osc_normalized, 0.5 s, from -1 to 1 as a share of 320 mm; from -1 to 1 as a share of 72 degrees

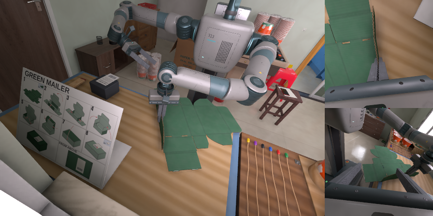R 374 -318 183, -3 90 -44, 96 15 24, 128. L 619 -129 47, -1 0 -100, 54 -84 0, 2. Base. Camera 1110 28 585, -71 -22 -67, -40 91 13

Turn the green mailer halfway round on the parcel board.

[-0.077, 0.078, -0.062, 0.070, -0.062, 0.014, -1.00, 0.113, 0.211, 0.000, 0.001, 0.001, 0.344, 1.00, 0.000, 0.000, 0.000]
